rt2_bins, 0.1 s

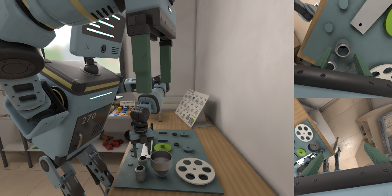R 569 -348 494, 0 0 -100, 0 -100 0, 110. L 367 9 91, 0 1 -100, 79 61 0, 60. Base. Camera 645 -590 517, -36 91 -21, 93 36 -4

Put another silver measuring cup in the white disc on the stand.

0 128 128 128 128 128 128 0 128 128 121 128 128 128 116 128 128 128
